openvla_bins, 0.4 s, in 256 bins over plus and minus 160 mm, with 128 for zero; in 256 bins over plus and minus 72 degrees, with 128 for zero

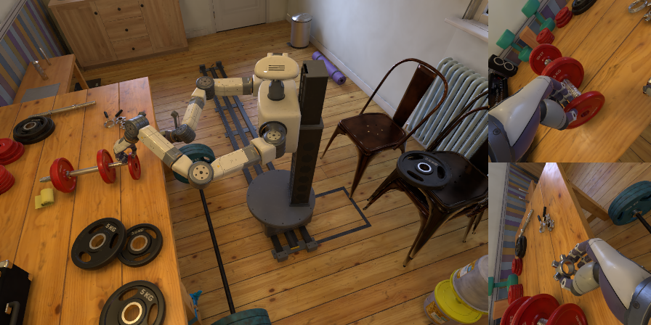R -471 -119 1410, -96 26 -2, -8 -22 97, 39, tips 15 26 124, 21 77 125, 4 84 125, -12 76 122, -28 78 109. L -515 -26 1282, 6 67 74, 100 -1 -7, 12, tips 17 -37 122, 21 -66 124, 4 -62 127, -12 -61 121, -28 -63 109. Base. Camera 1806, -6 -67 -74

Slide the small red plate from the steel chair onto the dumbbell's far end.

128 128 128 128 128 128 65 128 128 128 128 128 128 128 128 128 128 128 128 128 128 128 141 131 117 127 122 121 0 127 126 128 128 132 127 128 135 125 128 131 127 128 130 128 128 128 128
